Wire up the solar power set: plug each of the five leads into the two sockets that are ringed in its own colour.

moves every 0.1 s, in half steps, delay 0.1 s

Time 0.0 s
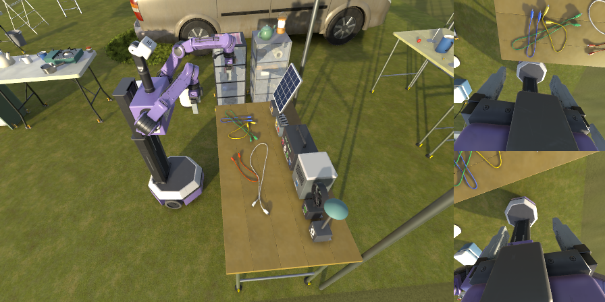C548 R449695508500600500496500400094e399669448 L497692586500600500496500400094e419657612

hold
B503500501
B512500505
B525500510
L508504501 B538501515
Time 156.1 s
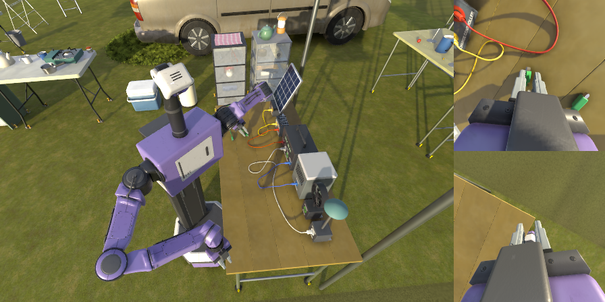C548 R488761317525593473425501433024e400689300 L524782539553584489423543452018e542675512

L512510507482500527500
L508508507477500539500
L507506511475500542500
L507506515475500542500
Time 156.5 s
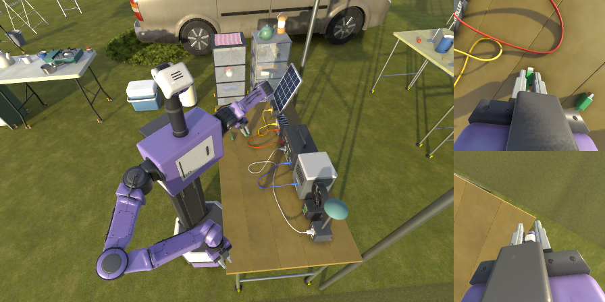C548 R488760318525593473425500433024e400689300 L525784540540589480418525449017e543673511

L507506517477500541500
L505502514484500529500
hold
hold
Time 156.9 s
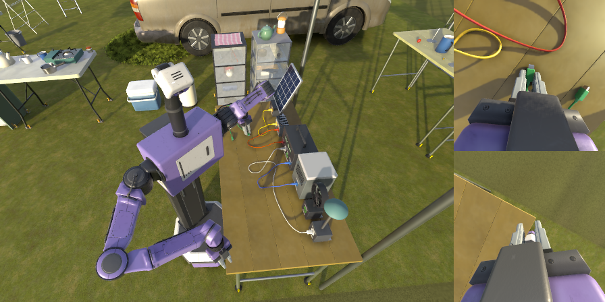C548 R488760318525593473425500433024e400689300 L527785542520593468415500447017e544672510

L498500498500500500482
hold
hold
L500500500
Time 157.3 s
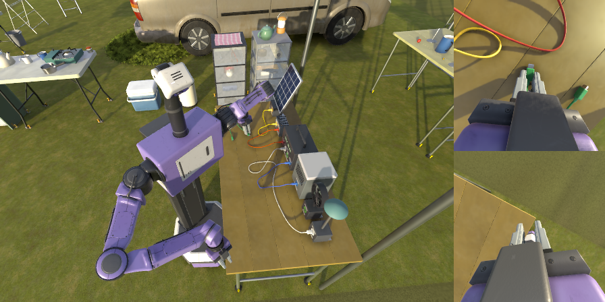C548 R488760317525593473425500433024e400689300 L526785542520593468415500447015e544672510

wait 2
L507474492500494500500
L513448481500488500500
L533428454500474500500e525426454
L551428427500462500500e526410438
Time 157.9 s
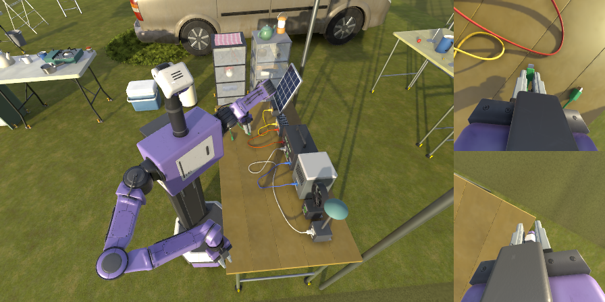C548 R488760318525593472425500433024e400689300 L528780540521593469417500444015e545669508

L567438404498452500500
L573452395498450500500
L576466391498448500500
L578476389498448498500e508426416
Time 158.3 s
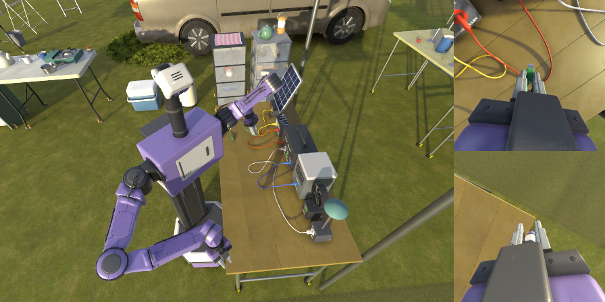C548 R488761317525593473425500433024e400689300 L539769524529593477436500423015e550653496

L578486387500448498500e501434420
L578494387500450500500e495444425
L576504387500450500500e499458428
L576512389498448500500
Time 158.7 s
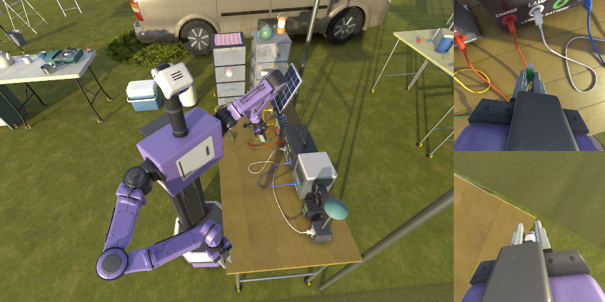C548 R488761317525593473425500433024e400689300 L555767502535593488467501406015e551640478

L577520393498448500500
L579524399498450500500
L574528417500456500500
L566530438500464500500
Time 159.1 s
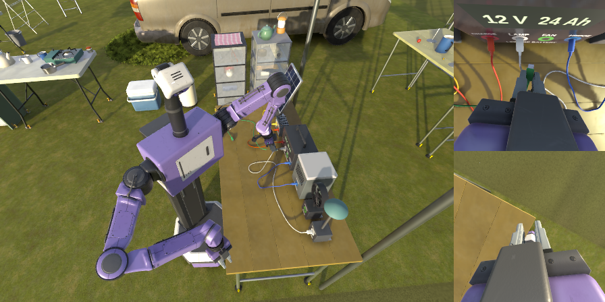C548 R488760318525593473425500433024e400689300 L567771487537593498493500400015e552638469

L551528463500476500500
L537522480
L520512493
hold
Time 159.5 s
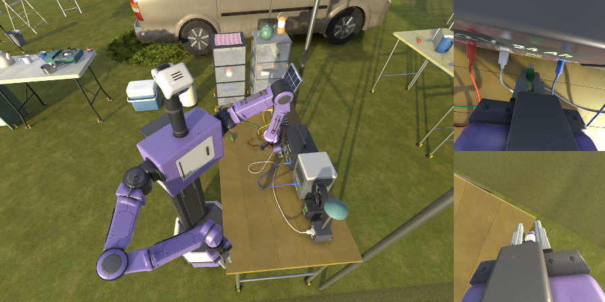C548 R488761317525593473425500433024e400689300 L575775480537593503507500400015e555642461

L502500498
hold
hold
L510498503
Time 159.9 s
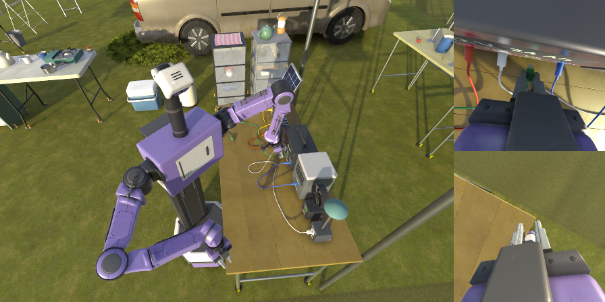C548 R488760317525593473425500433024e400689300 L576776480537593503507500400015e555642460

L518498505
L522498505
L518500503
L516500501
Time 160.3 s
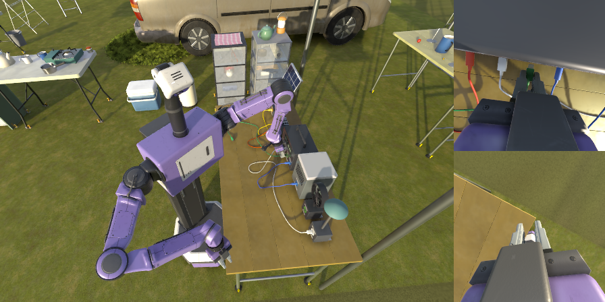C548 R488760318525593473425500433024e400689300 L579775480537593503507500400015e555642462

L514500501
L514500501
hold
hold
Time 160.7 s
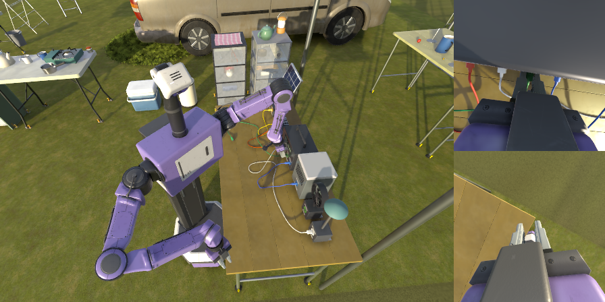C548 R488760317525593473425501433024e400689300 L579775480536593503507500400015e555642463

L504500500
L498502498
L496502498
hold
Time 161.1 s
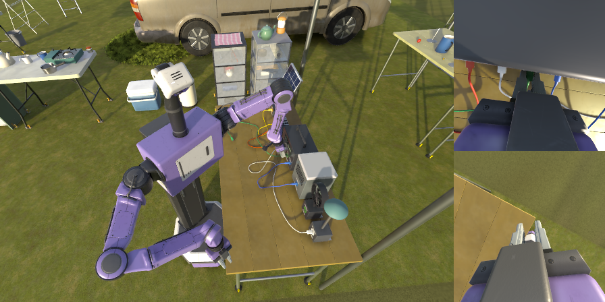C548 R488760318525593473425500433024e400689300 L579775480537593503507500400015e555642462

L498502498
L502500498
L508500499
L512500499
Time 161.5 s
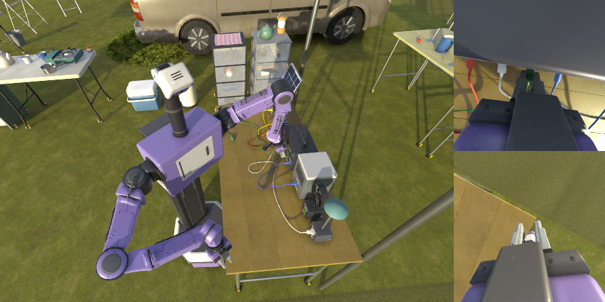C548 R488760317525593473425500433024e400689300 L579775480537593503507501400015e555642461

L514502499
hold
L514502499
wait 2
L502502498
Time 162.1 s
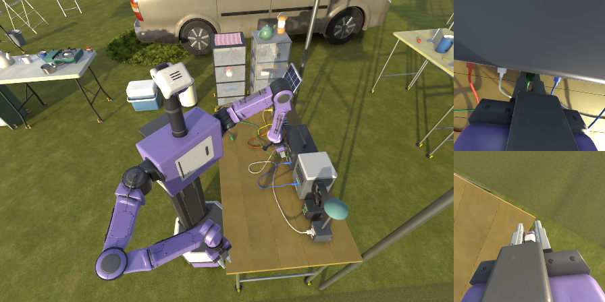C548 R488760317525593473425501433024e400689300 L579775480536593503507501400015e555642462

L494502498
L492502497
hold
L496502496
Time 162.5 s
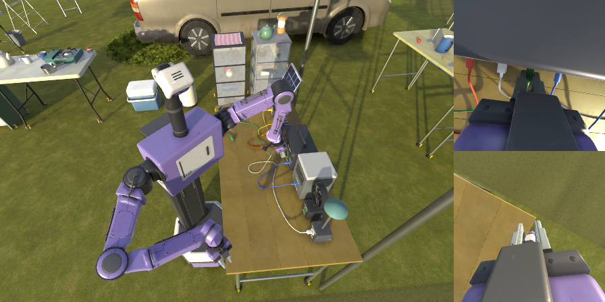C548 R488760318525593473425500433024e400689300 L579775480538592503507500400015e555642461

L504502498
L512500501
L514500503
L514500503
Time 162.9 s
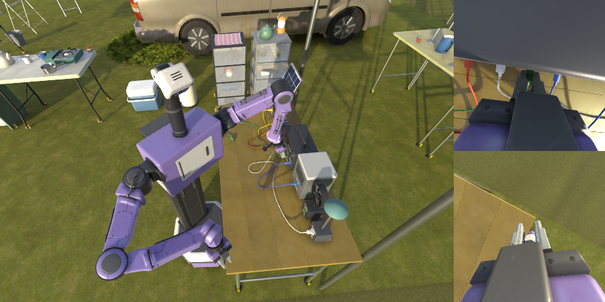C548 R488760317525593473425501433024e400689300 L579776480537593503507500400015e555642461

hold
L514500503500498496500
hold
hold
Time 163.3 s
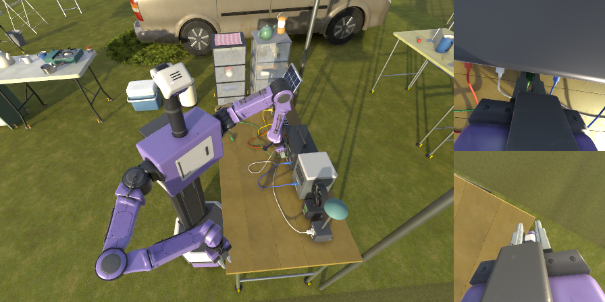C548 R488760317525593473425501433024e400689300 L579776480536593502506500400015e555642462

L508498503
L502498504
hold
hold
hold
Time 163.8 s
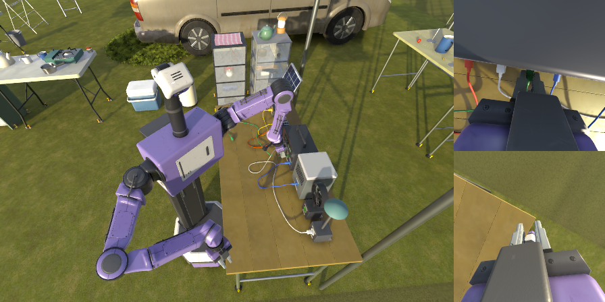C548 R488760317525593473425500433024e400689300 L579775480537593503507500400015e555642462

L504500502
L508500503
L512500503
L514500503
hold
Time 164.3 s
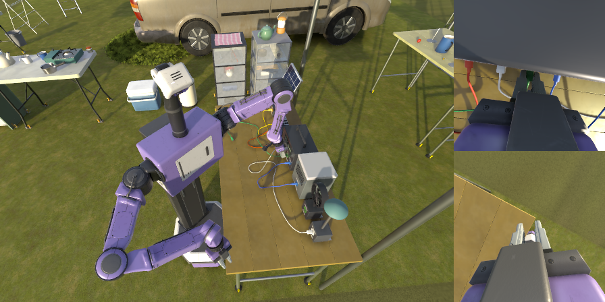C548 R488760317525593473425501433024e400689300 L579775480537593503507500400015e555642462

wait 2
L508500503
L506500502
L508500503
L514500503
